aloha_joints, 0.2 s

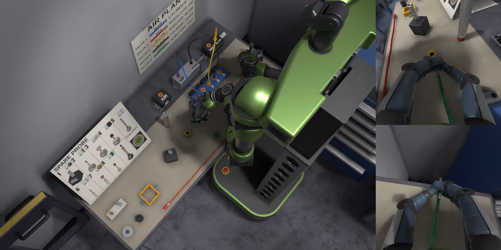R joints -18 -19 94 124 58 7, 361 -324 62, -4 -82 -56, -96 -13 26, 0, tips 0 -10 144, 12 -1 142, -12 13 148. L joints -46 -10 87 125 74 17, 371 171 61, 9 82 -57, 92 -28 -26, 0, tips 0 9 144, 12 0 142, -12 -14 147. Torso joints 737. Base. Camera -107 697 1862, 25 -25 -94, -75 -66 -2
[-0.803, -0.177, 1.512, 2.184, 1.293, 0.299, 0.00, 0.000, 0.009, 0.144, 0.012, 0.000, 0.142, -0.012, -0.014, 0.147, -0.314, -0.337, 1.643, 2.167, 1.009, 0.124, 0.00, 0.000, -0.010, 0.144, 0.012, -0.001, 0.142, -0.012, 0.013, 0.148, 0.737, 0.000, 0.000, 0.000]

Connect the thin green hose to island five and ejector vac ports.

[-0.782, -0.230, 1.624, 2.196, 1.269, 0.423, 0.00, 0.000, -0.003, 0.139, 0.012, 0.005, 0.141, -0.012, 0.003, 0.139, -0.255, -0.361, 1.733, 2.219, 0.981, 0.217, 0.00, 0.000, 0.003, 0.139, 0.012, -0.004, 0.141, -0.012, -0.008, 0.138, 0.737, 0.000, 0.000, 0.000]
